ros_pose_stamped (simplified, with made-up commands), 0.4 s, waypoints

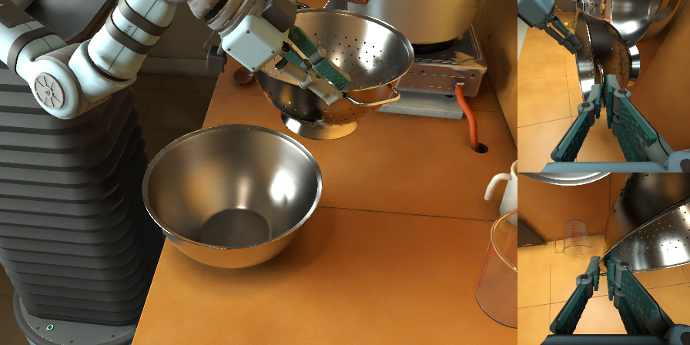R 626 -323 277, 75 7 -66, 3 99 15, 8. L 554 -74 271, 42 -84 -34, -17 29 -94, 5. Camera 605 -880 638, -9 73 -68, 99 12 0
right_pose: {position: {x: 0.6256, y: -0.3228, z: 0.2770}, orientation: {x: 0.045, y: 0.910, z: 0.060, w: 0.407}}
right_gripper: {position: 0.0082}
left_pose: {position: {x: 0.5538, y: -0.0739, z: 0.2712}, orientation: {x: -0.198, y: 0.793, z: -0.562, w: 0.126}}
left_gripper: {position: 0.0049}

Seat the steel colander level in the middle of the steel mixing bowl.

right_pose: {position: {x: 0.5113, y: -0.4268, z: 0.2580}, orientation: {x: 0.197, y: 0.889, z: -0.023, w: 0.412}}
right_gripper: {position: 0.0000}
left_pose: {position: {x: 0.5298, y: -0.1691, z: 0.2549}, orientation: {x: -0.039, y: 0.816, z: -0.577, w: 0.014}}
left_gripper: {position: 0.0000}
